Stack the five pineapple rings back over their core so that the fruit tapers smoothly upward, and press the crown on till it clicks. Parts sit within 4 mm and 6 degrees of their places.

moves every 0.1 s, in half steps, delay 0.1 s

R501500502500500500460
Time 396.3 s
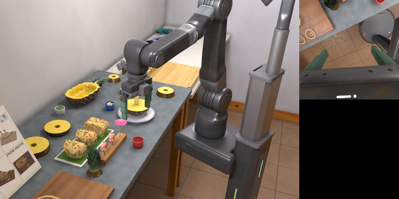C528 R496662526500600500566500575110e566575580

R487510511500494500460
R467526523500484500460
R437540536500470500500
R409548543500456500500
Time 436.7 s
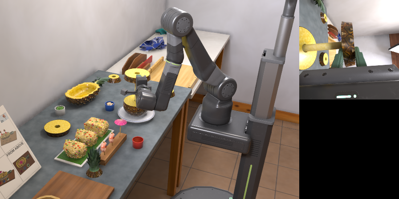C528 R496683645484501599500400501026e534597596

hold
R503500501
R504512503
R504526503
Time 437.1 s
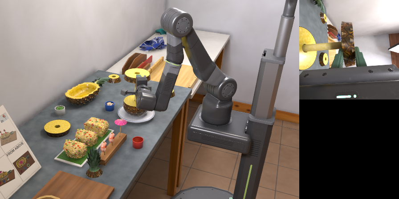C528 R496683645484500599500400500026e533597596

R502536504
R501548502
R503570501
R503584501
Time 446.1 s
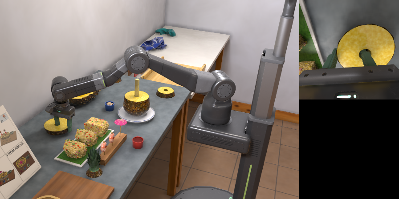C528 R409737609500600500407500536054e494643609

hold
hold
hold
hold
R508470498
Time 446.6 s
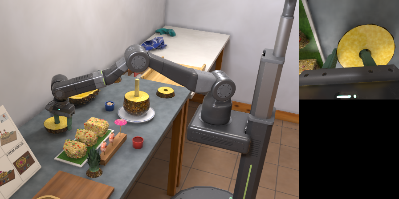C528 R409735608500600500407500536054e495642609

R520440495
R536410491
R552396488
R564390490
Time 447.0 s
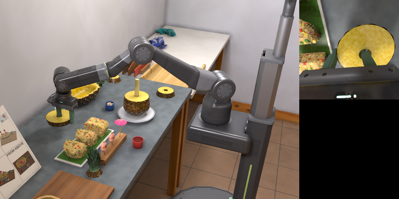C528 R414722607500600500407500536054e499632609

R575392494
R582398499
R589402500
R595408502
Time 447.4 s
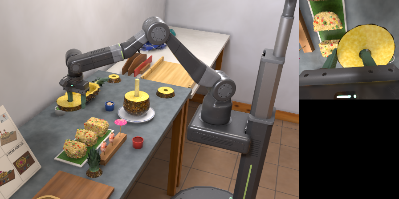C528 R429700605500600500407500536054e514610609

R600412504
R606420503
R611428503
R615438499
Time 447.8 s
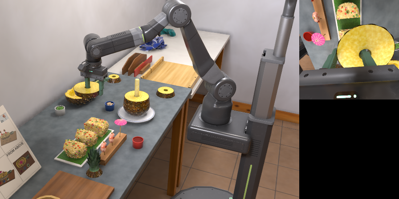C528 R451683605500600500407500536054e534592612

R620448494
R624462485
R626478475
R621500460
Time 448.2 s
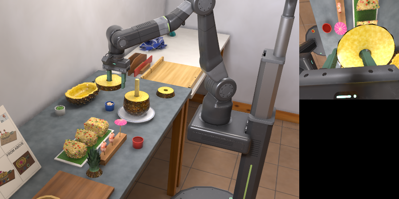C528 R476674603500600500407500536054e557579616

R612522447
R594544433
R575558422
R557572416
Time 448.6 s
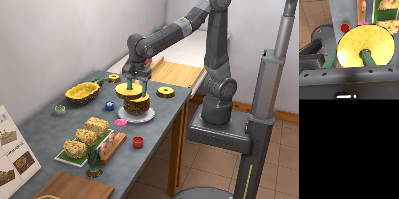C528 R497680590500600501407500536054e573575617

R543580412
R530588412
R520592414
R511596419
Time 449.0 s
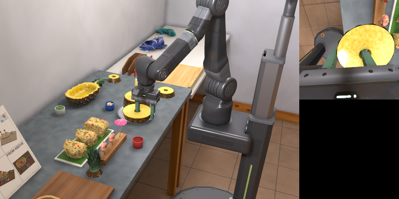C528 R505698572500600501407500536054e568578607

R504600422
R500604428
R498606436
R497602453
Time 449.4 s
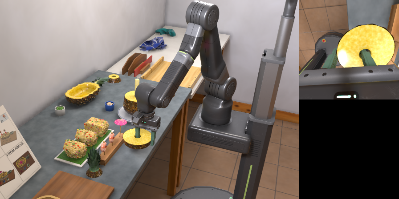C528 R506720556500600501407500536054e557587588

R496590469
R498564483
R499540494
R500526500
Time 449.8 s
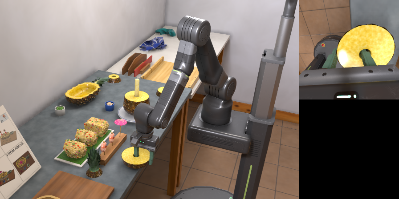C528 R505737549500600500407500536054e548599575

R501522502
R501512502
hold
hold
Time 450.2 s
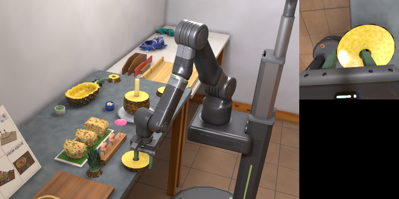C528 R505741549500600500407500536054e546602572

hold
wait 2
R499498503
hold
hold
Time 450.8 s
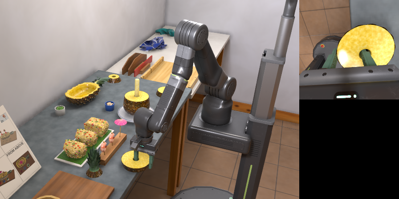C528 R505741549500600500407500536054e546602572

hold
R501498502500500500514
R501498502500500500506
hold
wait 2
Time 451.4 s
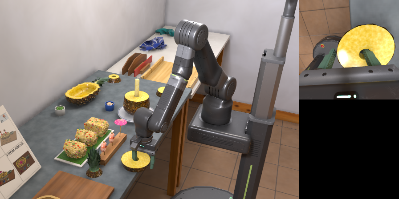C528 R505741549500600500407500536068e546602572

hold
R503488501501500502500
R503466501502500504500
R504458500503500510500
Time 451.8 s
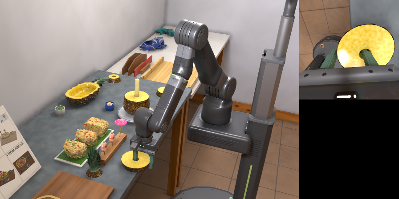C528 R505740549500600500407500536060e546601572

R507466501507500519500
R509484500512500530500
R512498496515500539500
R513506496516500546500
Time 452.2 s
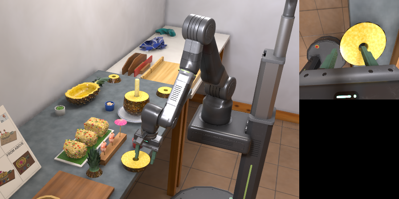C528 R506733549487599506408485536060e554597573

R515508495516500546500
R513510496517498547500
R512510496518498549500
R509510496516500550500
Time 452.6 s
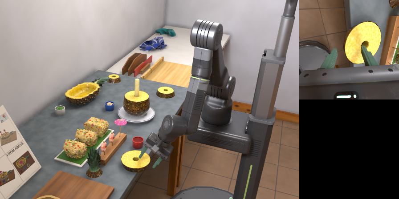C528 R509735548455588519418452531060e559600565

R505508497516500550500
R500508500518500549500
R498506501518500549500
R496506502518500549500
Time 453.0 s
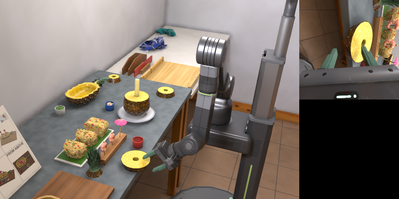C528 R510737547428563529441422522060e563613550

R496506504518498549500
R490504507518498549500
R482502509518500549500
R480500510515500544500
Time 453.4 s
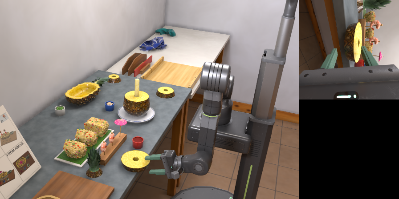C528 R509738548409524535477403508060e565637534

R480498510512500534500
R487496509509500522500
R494498505505500511500
R499500503502500504500
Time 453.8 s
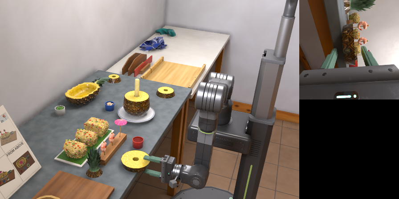C528 R506738549407502536498400501060e562647531

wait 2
R499498503500500500460
R499498503500500500460
R498500501500500500460
hold
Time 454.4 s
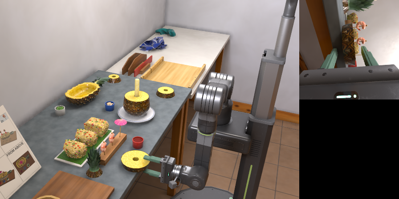C528 R505738549407500536500400499060e562648531

hold
R501498502500500500460
R499500503499500498490
R499500503500500500490
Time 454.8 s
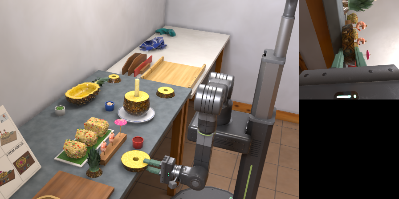C528 R505738549407500536500400499026e562648531

R503494505502502499490
R507478510507502496500
R514458520521504492500
R526440543539510485500
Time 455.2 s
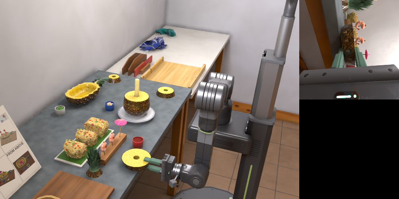C528 R506735550407501537497400496026e563646531

R531428563555514480500
R530418579565516473500
R522416585571518467500
R513418585573518462500
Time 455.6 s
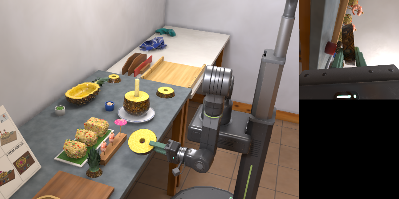C528 R512720564411501546477412458026e568631536

R504422585572518460500
R500426585571518458500
R494428583570518456500
R491432580568518453500
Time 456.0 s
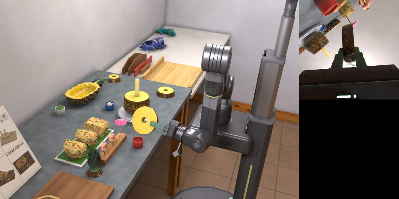C528 R514704581418501558448456427026e567615547

R487434582565518450500
R484438581564518448500
R481442583561518447500
R476444583560516446500
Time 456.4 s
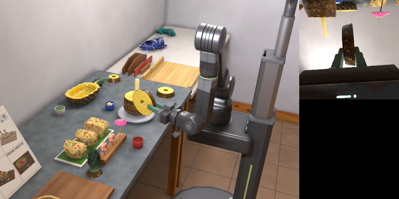C528 R511691598427501568433515428026e562601562

R476448588558516442500
R475454590557516440500
R473460594555518439500
R470470597552518438500
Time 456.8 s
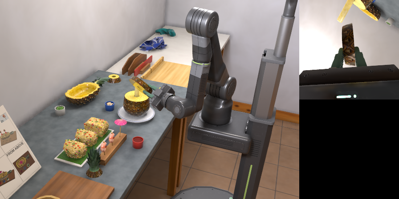C528 R505680617437501577444569453026e556592580

R471482604549516436500
R475500606546516435500
R481516597540516442500
R490526570531512454500
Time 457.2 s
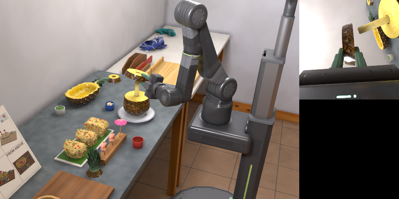C528 R499678639448501585481597488026e546589597

R498526541521508470500
R502514517509502487500
R502504504503500496500
hold
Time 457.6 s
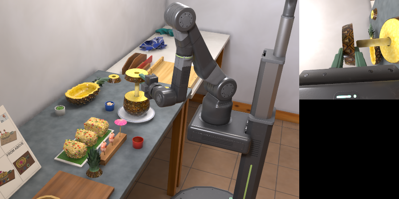C528 R498682647451500587500600500026e537593601

hold
hold
R503508501
R505520502
R504530500
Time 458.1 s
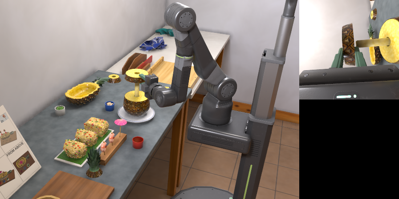C528 R499684647452500587500600500026e535595600

R503538501
R503556501
R501570502
R501564502
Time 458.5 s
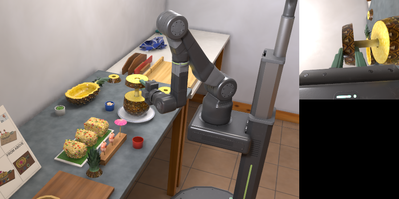C528 R499692647452500587500600500026e527602596

R503546501
R503524501
hold
hold
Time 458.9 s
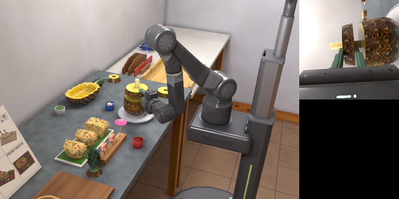C528 R499703647452500588500600500026e518613591

R503498501
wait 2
R503498501500500500515
R503498501500500500506
hold
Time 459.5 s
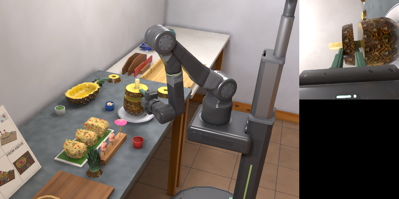C528 R499703647452501588500600499026e518613591

hold
hold
hold
R507494496
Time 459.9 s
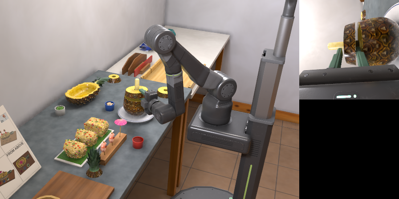C528 R499704646452501588501600499033e518614591

R513496485
R519500471
R524502463
R524504463
